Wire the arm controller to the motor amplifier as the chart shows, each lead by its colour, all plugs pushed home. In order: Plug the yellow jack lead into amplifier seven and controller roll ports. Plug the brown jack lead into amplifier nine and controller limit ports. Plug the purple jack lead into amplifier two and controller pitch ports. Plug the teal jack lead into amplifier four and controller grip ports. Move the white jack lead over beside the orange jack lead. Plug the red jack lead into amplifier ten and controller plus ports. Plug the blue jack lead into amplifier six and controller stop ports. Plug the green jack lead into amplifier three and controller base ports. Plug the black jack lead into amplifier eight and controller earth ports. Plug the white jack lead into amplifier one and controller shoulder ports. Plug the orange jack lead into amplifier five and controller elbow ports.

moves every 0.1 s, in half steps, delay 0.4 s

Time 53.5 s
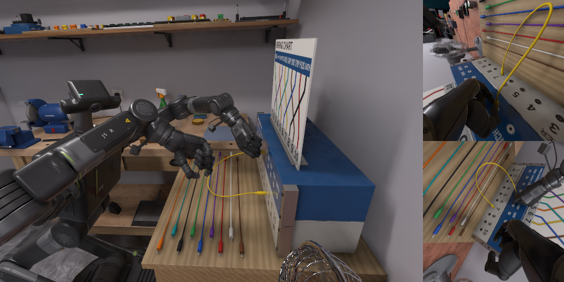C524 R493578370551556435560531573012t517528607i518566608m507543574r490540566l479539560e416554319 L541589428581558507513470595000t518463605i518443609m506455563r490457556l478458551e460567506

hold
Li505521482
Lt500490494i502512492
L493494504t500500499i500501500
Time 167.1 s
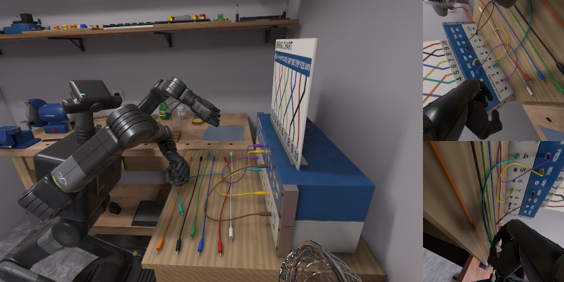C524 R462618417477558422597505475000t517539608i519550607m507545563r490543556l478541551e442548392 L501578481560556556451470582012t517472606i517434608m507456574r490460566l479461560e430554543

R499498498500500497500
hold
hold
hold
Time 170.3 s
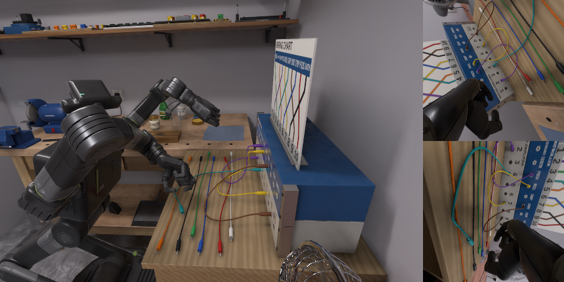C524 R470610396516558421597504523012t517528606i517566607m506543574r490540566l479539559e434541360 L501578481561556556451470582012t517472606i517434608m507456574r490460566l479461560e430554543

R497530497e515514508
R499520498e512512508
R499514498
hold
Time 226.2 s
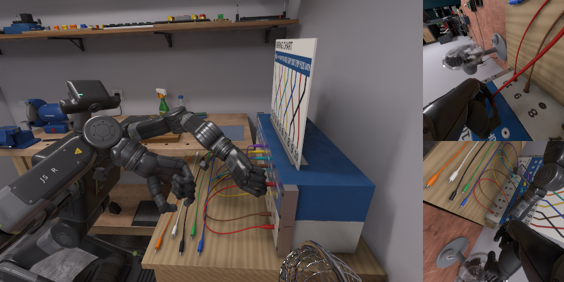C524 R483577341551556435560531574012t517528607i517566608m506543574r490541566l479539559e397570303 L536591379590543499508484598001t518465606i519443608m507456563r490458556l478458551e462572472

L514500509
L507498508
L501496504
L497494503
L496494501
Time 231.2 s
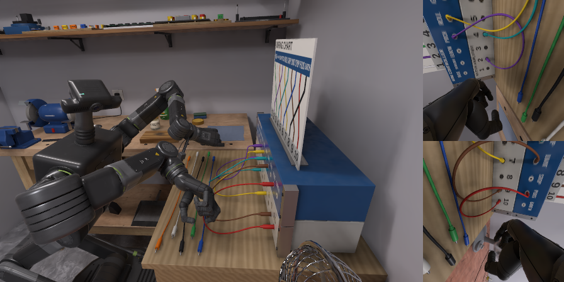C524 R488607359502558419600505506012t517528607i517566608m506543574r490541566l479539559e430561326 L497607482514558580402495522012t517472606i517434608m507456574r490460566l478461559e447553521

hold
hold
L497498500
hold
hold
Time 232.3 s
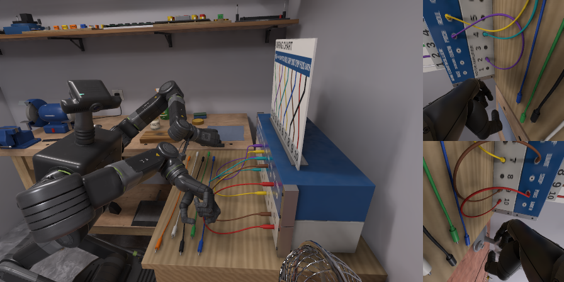C524 R488608359501558419600504505012t517528607i517566608m506543574r490541566l479539559e430560327 L497608481513559580402496519012t517472606i517434608m507456574r490460566l478461559e448553521

R497538500500506497500 L498538501
R497530503 L497530503
R498520501 L497520503
R498512501 L497514500500500500500
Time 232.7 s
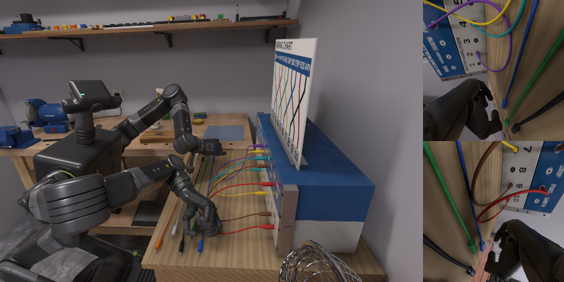C524 R489620358494559419600501493012t517528607i517566608m506543574r490541566l479539559e436563331 L498620481501559581400499502012t517472606i517434608m507456574r490460566l478461559e453556512

R498506501 L499506498
hold
Lt501500501
hold
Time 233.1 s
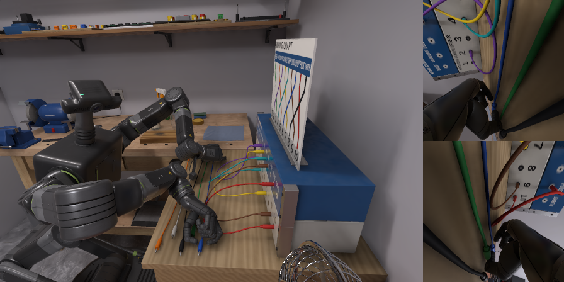C524 R488626359493559419600500491012t517528607i517566608m506543574r490541566l479539559e438567332 L497626482499559581400500499012t517472606i517434608m507456574r490460566l478461559e456559510

Rt502500500
Lt502500501
hold
Li500501500
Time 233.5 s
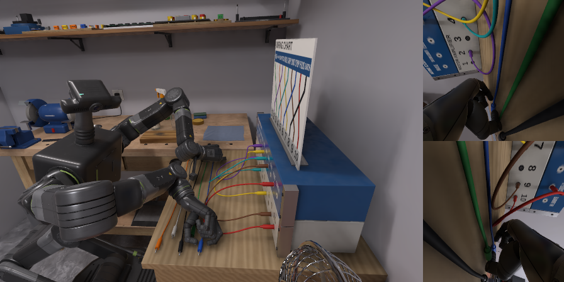C524 R488626359493559419600500491012t516528606i517566608m506543574r490541566l479539559e439567332 L497626481499559581400500499012t516472606i517434608m507456574r490460566l478461559e456560510

Rt502505500i501495500 Lt502495500i501505500
Rt501505500 L498500501t501495500
hold
R497502500i501495500 Li501505500
Ri501495500
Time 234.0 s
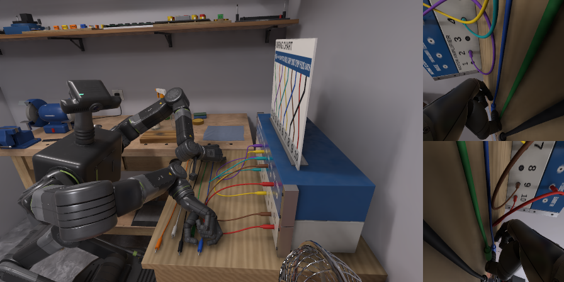C524 R488626359493559419600500491012t516528606i517566608m506543574r490541566l479539559e439567332 L497626481499559581400500499012t516472606i517434608m507456574r490460566l478461559e456560510

Rt501501500i501495500 Lt501498500i501505500
Rt501502500i501494499 Lt501498500i501505500
Rt500503500 Lt500497500i500505500
Rt500503500i500494499 Li500505500
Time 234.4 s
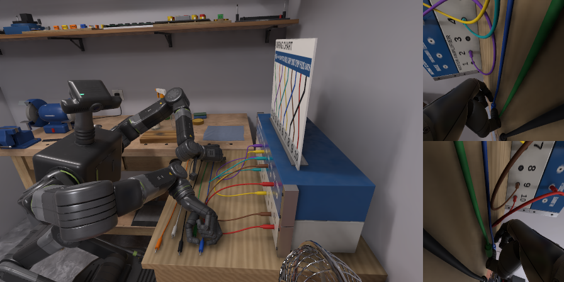C524 R489626359493559419600499491006t517533606i518562608m506543574r490541566l479539559e439567332 L498626481499559581400500499005t517467606i518438608m507456574r490460566l478461559e456560510

Rt500499500i500499500 Lt501497498i501504498
Rt501506496i501492496m500500499r500500499l500500499 Lt502489494i503512493m500500498r500500498l501499498
Rt502514492i503486491m500500497r500500497l500500497 Lt503481488i504519487m500500497r500500497
Rt503519488i504481487 Lt503480488i503520486m500500497l501499497
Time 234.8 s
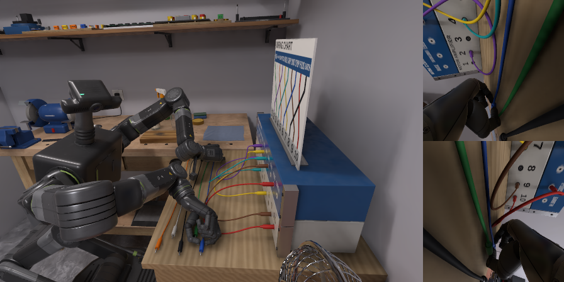C524 R489626359493559419600499491002t517534606i518559608m506543574r490541566l479539559e439567332 L498625481499559581400500499002t517466607i518442608m507456574r490460566l478461559e456560510

Rm500500497r500500497 Lm500500497r500500497
Rt503519488i504480487m500500497r500500497l501501498 Lm500500497r500500497l500500498
Rm500500497l501501498 Lt503480487i504521486m500500497l500500498
Rm500500497r500500497l501501498 Lm500500497r500500497l500500498
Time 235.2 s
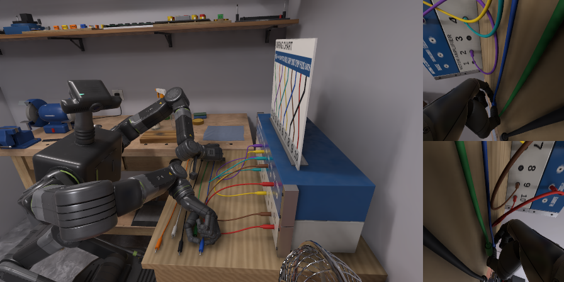C524 R489626359493559419600499491000t517535606i518558608m506543572r490541564l479539557e439567332 L498625481499559581400501499000t518464606i520442608m507456571r490460564l479460557e456560510

Rt503519488i504480486m500500497l500500498
Rm500500497r500501497l500500498 Lm500500497r499499497l500499498
hold
Rm500501498r500501498l500501498
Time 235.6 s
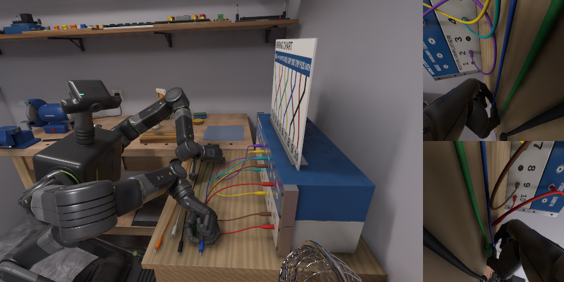C524 R489626359493559419600499491000t517536606i519558608m506544568r490541561l479540555e439567332 L498625481499559581400500499000t517464606i519442608m507456568r491460560l479460555e456560510

Lm500499498r500499499l500499498
Rm500501498r499501498
hold
Lr500499499
R497502500
R496496501t503517489i504481487r500501500l500501500 L496496501t503481488i504520487r500499499
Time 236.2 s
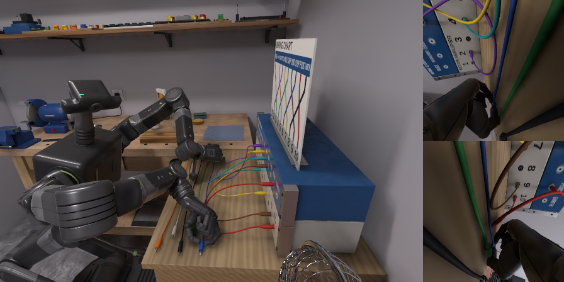C524 R489626359493559419600499491001t517536606i519558608m506544564r490542557l479541551e439567332 L498625481499559581400500499000t517464606i519442608m507456564r490459557l478459551e456560510

R494486502t502517490i503482488 L494486500t503482489i504519488
R491468505t502516490i504483489e491480502 L492468499500502500500
R488450508500496500500t501512493i503487492r500501499e483462504 L487450498500506500500t501486492i503515491m500499499
R479442510500488503500t500508496i501491495m500501499l500500499e469446501 L479444497501514504500t500491495i502511494r499499499
R474446510498480507500t500506497i502492496e464454492 L473446497501522507500t500492496i502509495
R467448508498474510500e456466477 L468450496504532510500
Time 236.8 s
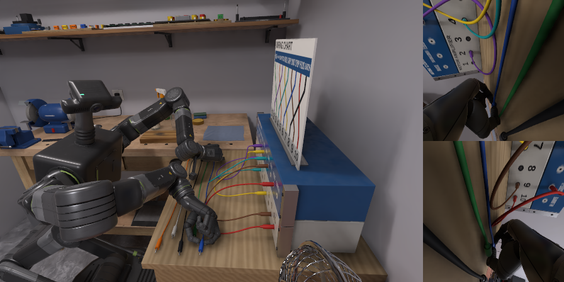C524 R488625359493559419600500491001t518535606i519558608m506545563r490543556l478542551e438567332 L497625481499559581400500499000t518464607i518443609m507455563r490457556l478458550e456559510

R467450508499470511500e453478467 L465450496504536510500
R467450508501468513500e449482465 L464452495502538511500
R471450509498468513500e453486467 L468450491502538511500
R482448513498466513500e461498468 L480450477505538512500
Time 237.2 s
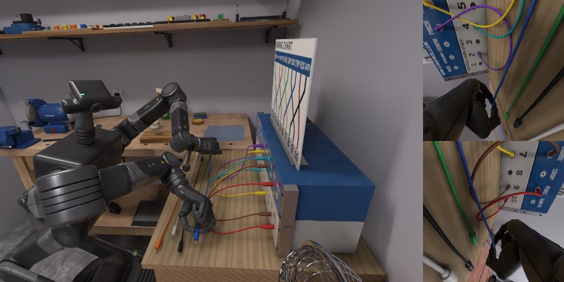C524 R485615360498558419600502499002t518535606i518557608m506546562r490543555l478542550e433558332 L494615480505558581400497508001t518465607i518443609m507454562r490457555l478458550e451553514

R493446514496464511500 L490446461505536512500
R505446515496464511500 L498446446505536512500
R510444515495462510500t500507496i501492495m500499501l500500501 L504444438506536510500
R512444516494462511500t500509495i501491494 L506446437508536509500t501491495i501510494m500501501e493480480
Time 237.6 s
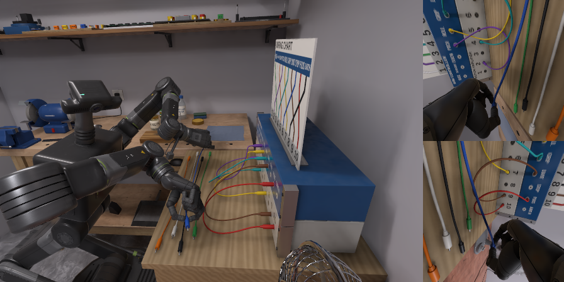C524 R479605362510558419597510520002t518535606i519557608m506546562r490543555l478542550e423554325 L488605479521558579406490533001t518465607i519443609m507454562r489457555l478458550e443548523

R512444516495462510500t501511494i502489493 L507448435505536509500t501489494i502512493r500500501e494482478
R517454517497464508500t501512493i502488492l501500500 L510456438504536507500t502487493i503513492
R523462517495466507500t501514492i501486491 L516468439505538506500t502486491i503515490
R527478516497470505500t502515492i499486491 L524488442504538505500t502484490i503516489
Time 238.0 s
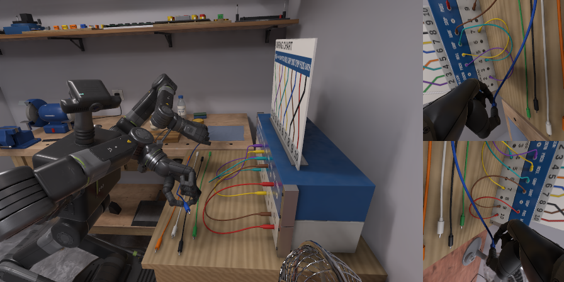C524 R480595365526557422588518543002t518535606i519557608m506546562r490543555l478542550e417554320 L488595469536557574418481555001t518465607i519443609m507454562r489457555l478458550e440545523

R532486515497472503500i499485490 L529502445503540503500t502483490
R534490515498472501500t502513493i501486491 L533508447501542502500
R534490515498474501500t501509495i502491494m500501499 L533508447501542502500r500500499
R533492514498474501500t501510494i502490494e507508499 L533508447500540500500e522522494
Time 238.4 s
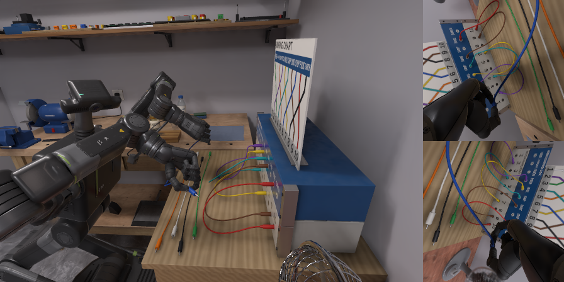C524 R485586368542556429573525563000t517536606i523557608m506545563r490544555l478542551e414554318 L491586456551556565436474572001t518465607i518443609m507455563r490457556l478458550e440542518

R534492515497474500500t501511494i502488493e506504500 L532508446500540500500
R534492515497474500500t501510495i502490494e508508501 L533508447503540500500
R534492515498474501500t501509495i502491495 L535508446501542502500
R536492514498474501500t501510494i502490494 L536508447501542502500
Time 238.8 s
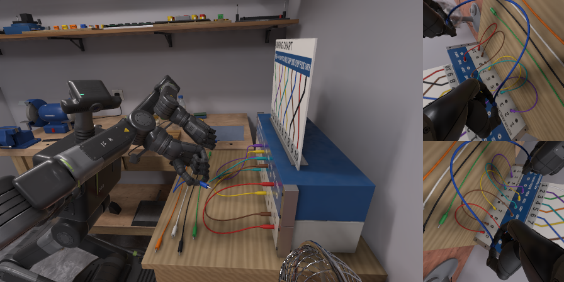C524 R492584371553556437560528575001t518535606i519557608m506545563r490544555l478542551e415556317 L499587444566557550459471587001t518465607i518443609m507455563r490457556l478458550e445547517

R536492514498474501500t501512493i502489493m500499501 L535510449500540500500
R533494514498476501500t502513493i503487492 L537524454500534500500
R530496513498480501500t502512493i503488492 L542542460497528500500e529542485
R529500512499484498500t501511494i502490494 L546564471493516501500e529546485
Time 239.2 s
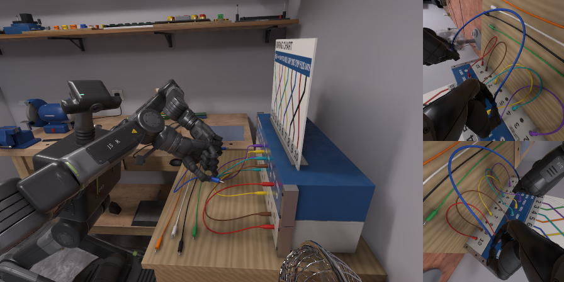C524 R500582375563556446545530584002t518535606i519557608m506546562r490544555l478542551e417558317 L507589432577556531484470594001t518465607i518443609m507455563r490457556l478458550e449552515

R528500510499488498500t501507496i502493496 L547580478490508501500e529554488
R525502507500490500500 L548586485487502501500e529562488
R519502507 L549576489487500501500e523556493
R510498505502496499500 L544556493487500501500
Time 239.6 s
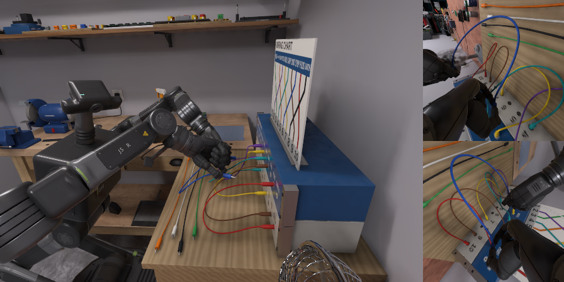C524 R507582377571556457531531590001t518535606i518557608m506545563r490544555l478542551e420560318 L515594421581557512507470595001t518465607i518443609m507455563r490457556l478458550e455559511

R501498504 L537542497487500501500t501485491i503515490
L527524500489500499500t501486492i503514491m500499499
R498498501 L518514500t500491495i502510494
L508506501t500492496i501509495
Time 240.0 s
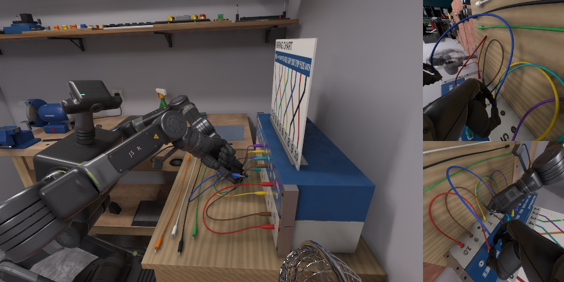C524 R513582379573556462524531592001t518535606i519557608m506545563r490544555l478542551e423561320 L525610417581558505511477597001t518465607i518443609m507455563r490457556l478458550e460570509

hold
hold
hold
L505496503
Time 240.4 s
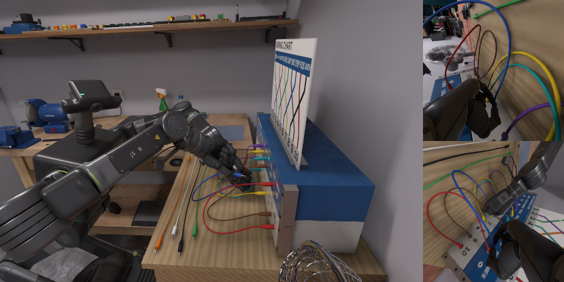C524 R513582379574556463524531592001t518535606i520557608m506545563r490544555l478542551e423561320 L532617417581559501511484598001t518465607i519443609m507454562r490457556l478458550e463576509

L513496502
L514496501t500493496i502508495
L510498499
L508498501
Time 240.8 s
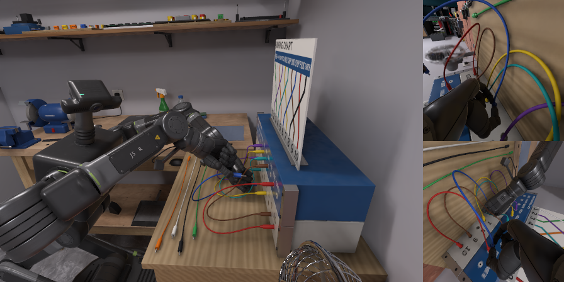C524 R513582379574556463524531592001t518535606i520557608m506545563r490544555l478542551e423561320 L532617416581559501511484598001t518465607i518443609m507454562r490457556l478458550e463576509

L507498502i501508496
L504498502
hold
hold
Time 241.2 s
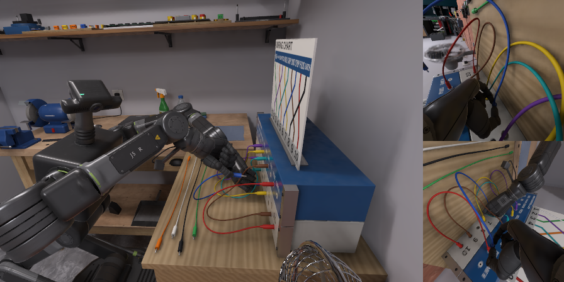C524 R513582379574556463524531592001t518535606i520557608m506545563r490544555l478542551e423561320 L535617416581559501511484598001t518465607i519443609m507454562r490457556l478458550e463577507

hold
L503498503
L505498503
hold
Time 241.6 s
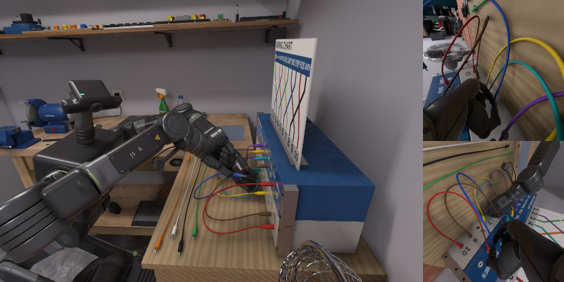C524 R513582379574556463524531592001t518535606i520557608m506545563r490544555l478542551e423561320 L536617416581559501511484598001t518465607i518443609m507454562r490457556l478458550e463577507

Lt501491496i502510495m500501501
Lt501490495i502511494
Lt501488494i502512493
Lt501487493i503513492
Lt501486492i503514491
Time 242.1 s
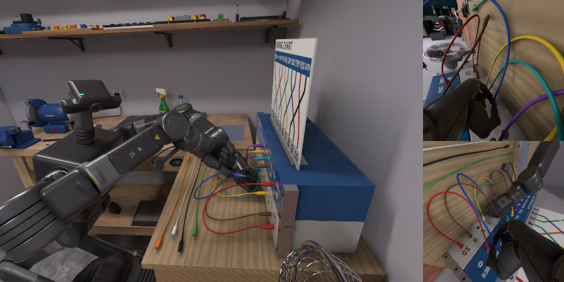C524 R513582379574556463524530592001t518535606i520557608m506545563r490544555l478542551e423561320 L536617416581559501511484598001t518465607i518443609m507454562r490457556l478458550e463577507

L504500502t502480488i504519487l500500501
L510500502t502478486i505520485
L513500502i505521485
L511500504498500501500t502478486
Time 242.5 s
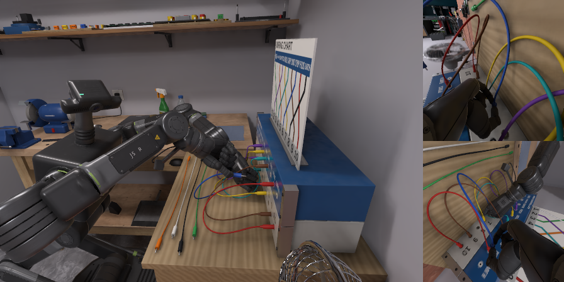C524 R513582379574556463524531592001t518535606i520557608m506545563r490544555l478542551e423561320 L536617416581559501511484598001t518465607i518443609m507455563r490457556l478458550e463577507

hold
hold
hold
L510500505
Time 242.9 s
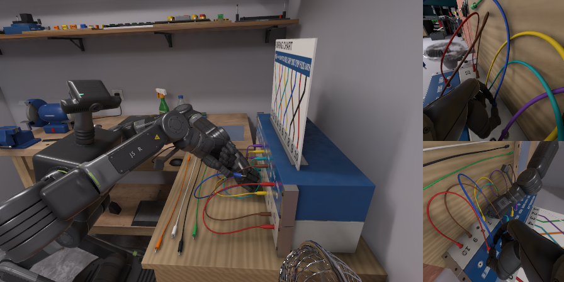C524 R513582379574556463524531592001t518535606i520557608m506545563r490544555l478542551e423561320 L537617416581559501511484598001t518465607i518443609m507455563r490457556l478458551e464578506

L512500505
L512500505
hold
hold
L514502507
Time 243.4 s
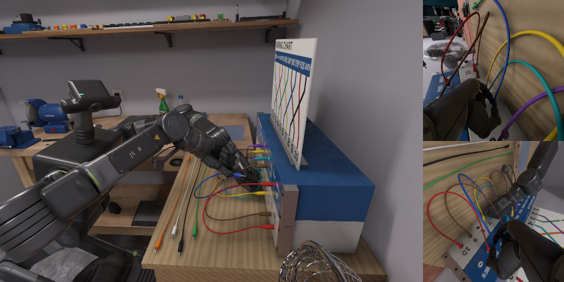C524 R513582379574556463524530592001t518535606i520557608m506545563r490544555l478542551e423561320 L538617416581559500511484598001t519465607i518443609m507455563r490457556l478458551e464578506

L517502507
hold
hold
hold
L509500508
